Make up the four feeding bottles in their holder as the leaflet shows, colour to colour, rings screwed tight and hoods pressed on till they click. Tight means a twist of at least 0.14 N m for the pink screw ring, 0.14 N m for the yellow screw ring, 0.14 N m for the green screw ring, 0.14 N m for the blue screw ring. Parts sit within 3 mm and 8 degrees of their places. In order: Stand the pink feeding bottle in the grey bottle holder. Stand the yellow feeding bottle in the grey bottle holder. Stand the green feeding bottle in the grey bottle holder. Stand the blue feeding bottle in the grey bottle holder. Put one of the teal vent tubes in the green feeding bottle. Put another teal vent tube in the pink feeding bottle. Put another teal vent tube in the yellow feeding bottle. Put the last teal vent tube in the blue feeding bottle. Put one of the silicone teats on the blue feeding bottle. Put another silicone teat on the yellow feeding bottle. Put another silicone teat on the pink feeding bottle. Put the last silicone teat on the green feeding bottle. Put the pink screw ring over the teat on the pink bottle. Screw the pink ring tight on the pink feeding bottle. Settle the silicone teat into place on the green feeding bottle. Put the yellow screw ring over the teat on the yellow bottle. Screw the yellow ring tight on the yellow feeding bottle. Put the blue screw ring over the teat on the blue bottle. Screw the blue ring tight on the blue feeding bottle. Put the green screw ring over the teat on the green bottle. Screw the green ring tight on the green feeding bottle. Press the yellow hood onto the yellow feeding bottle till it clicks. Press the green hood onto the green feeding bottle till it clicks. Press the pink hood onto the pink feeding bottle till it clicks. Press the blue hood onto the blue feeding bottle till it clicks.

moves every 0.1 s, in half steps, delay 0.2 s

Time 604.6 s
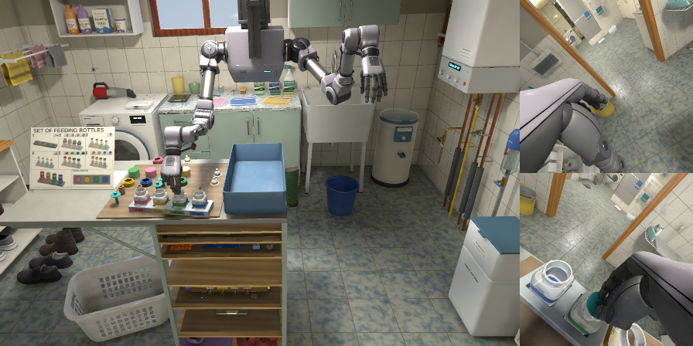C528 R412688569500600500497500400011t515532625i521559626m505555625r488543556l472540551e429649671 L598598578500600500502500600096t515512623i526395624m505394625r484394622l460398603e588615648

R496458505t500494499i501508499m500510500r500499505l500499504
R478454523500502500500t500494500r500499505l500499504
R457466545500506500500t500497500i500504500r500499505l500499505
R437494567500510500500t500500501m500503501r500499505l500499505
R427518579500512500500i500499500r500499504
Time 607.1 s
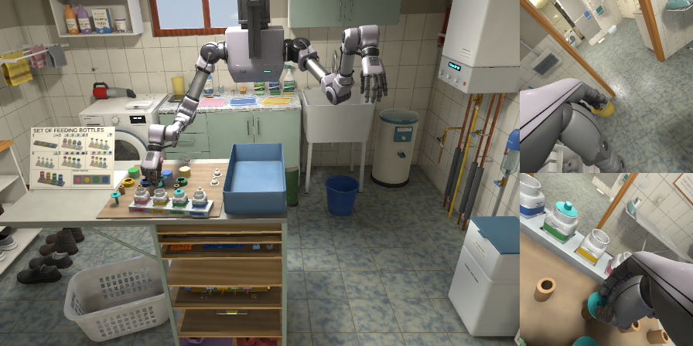C528 R380698603500600500480500402013t515533625i522562626m505559626r489540566l473538559e400654707 L598598578500600500502500600096t515512623i526395624m505394625r484394622l460398603e588615648

Ri499493499m500494499
Rt500504499i500497499m500499499
Rt501511498i500497498m500499498r500500499l500500499
Rt501516496i500496498m500498498r500500497l500500497
R500498500t502515496i499494498m500495498
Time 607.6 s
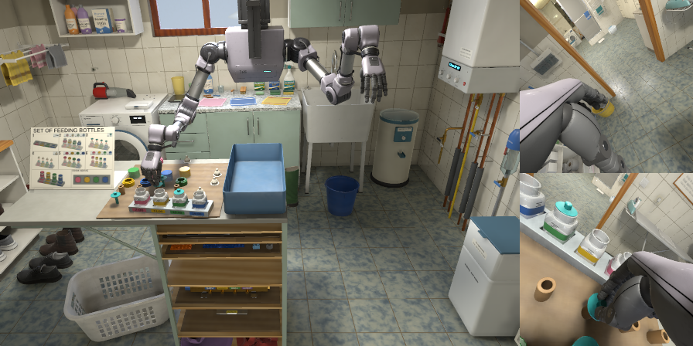C528 R380698603500600500480500402008t515533625i521557626m505555625r489540566l473538559e400654707 L598598578500600500502500600096t515512623i526395624m505394625r484394622l460398603e588615648

R500484500i499493498r500500497
R498466499t501512496i499492497r500500497l500500498
R498454499m500494497l500500498
R498448499r500500497l500500498
R500442497l500501498
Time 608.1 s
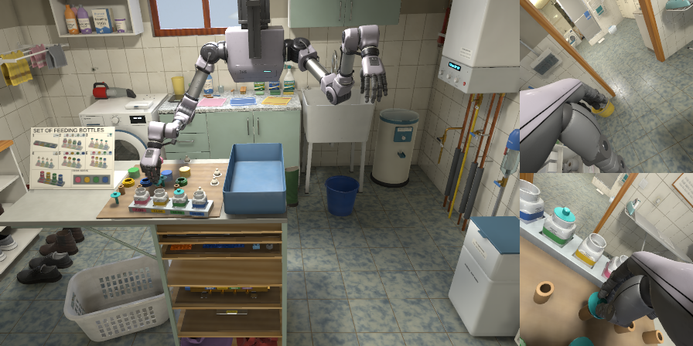C528 R380691604500600500480500402006t515535624i521557626m505555625r489540560l473538555e398653707 L598598578500600500502500600096t515512623i526395624m505394625r484394622l460398603e588615648

R497438492r500501497l500501498
R485440459501504498500
R471446423501506498500r500501498l500501498
R464452401500508500500
R462460399500508500500
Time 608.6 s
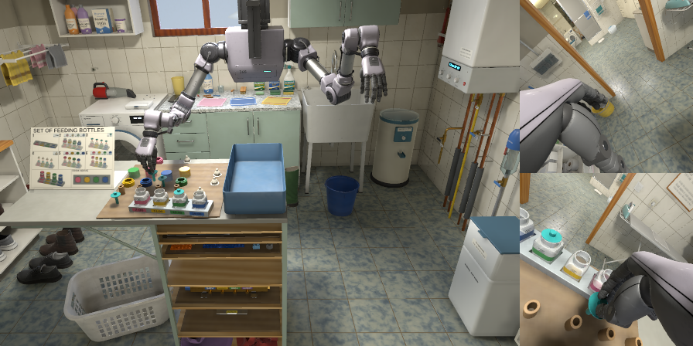C528 R375676593501600500477500403006t515535624i521557625m505555625r488542557l472539552e395649697 L598598578500600500502500600096t515512623i526395624m505394625r484394622l460398603e588615648

R469484413500508500500r500501499l500501499
R478508434500506503500
R487536463500504503500
R496552489
R500556500
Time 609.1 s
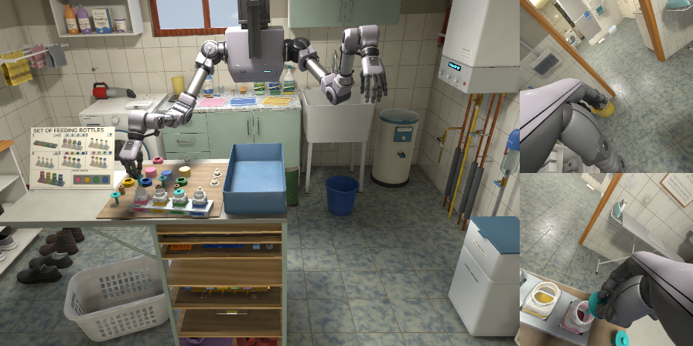C528 R369675575501600501472501404006t515535624i521557625m505555625r488543556l472540551e402642674 L598598578500600500502500600096t515512623i526395624m505394625r484394622l460398603e588615648

R502548501
R500526500
hold
hold
R500500500
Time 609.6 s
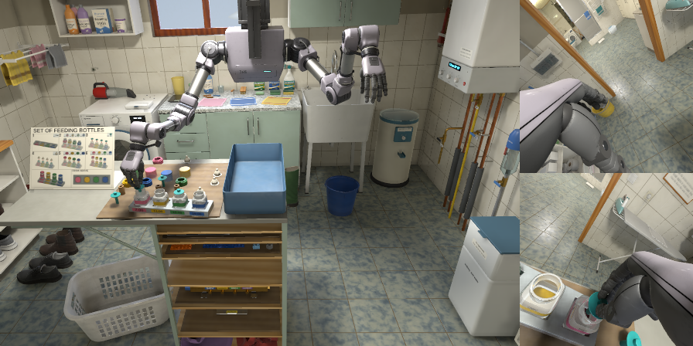C528 R369685576500600501472501404006t515535624i521557625m505555625r488543556l472540551e404643674 L598598578500600500502500600096t515512623i526395624m505394625r484394622l460398603e588615648

hold
R500506503
R500512506498500499500
R500518506
R500516503
R500510500
R500504500
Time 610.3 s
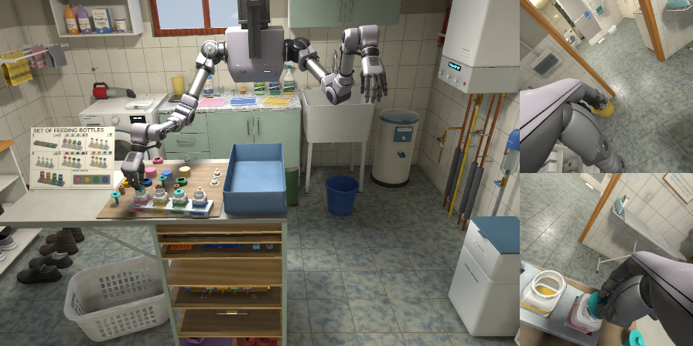C528 R369687576501600500472500404006t515535624i521557625m505555625r488543556l472540551e404644675 L598598578500600500502500600096t515512623i526395624m505394625r484394622l460398603e588615648

hold
hold
R500502500t501506498i500496499m500497499
Rt500501500i500499500m500499500
Rt500499500i500501500m500501500
hold
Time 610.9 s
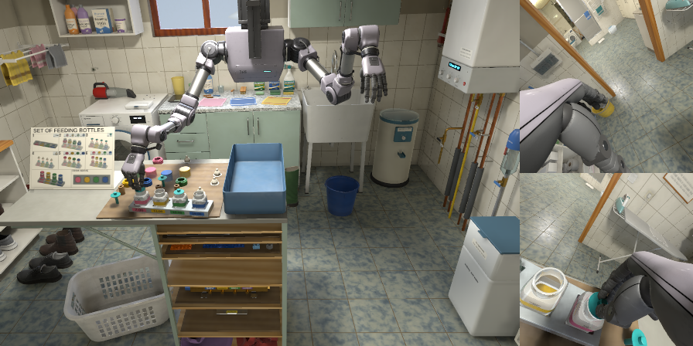C528 R369688576501600500472500404007t515534624i521557626m505555625r488543556l472540551e404644675 L598598578500600500502500600096t515512623i526395624m505394625r484394622l460398603e588615648

Rt500500499i500501500m500501500
Rt500499500i500501500m500502500
Rt500495500i501506500m500506500r500500501
R500498500t500499500i500503500m500504500r500499503l500499502
R500482500t500497500i500504500m500505500r500499505l500499504
